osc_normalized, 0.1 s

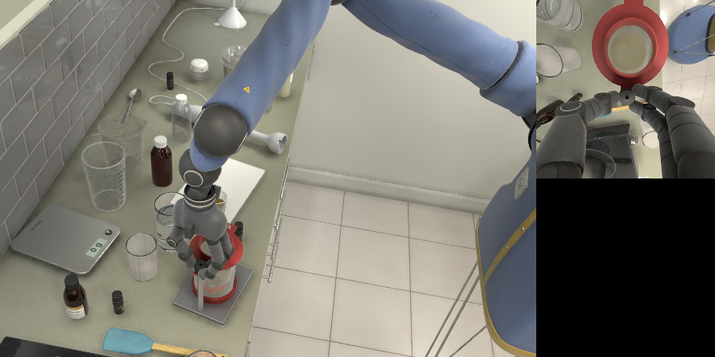R 765 125 1078, 0 1 -100, -98 22 1, 16, tips 0 -21 176, 15 20 177, -15 17 178. Base. Camera 559 892 2022, 8 -75 -66, -98 -18 8

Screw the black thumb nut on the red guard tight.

[-0.006, 0.000, -0.001, -0.012, 0.007, -0.313, 0.99, 0.000, 0.000, 0.000, 0.000, 0.000, 0.000, 0.000, 0.000, 0.000, 0.000, 0.000, 0.000]
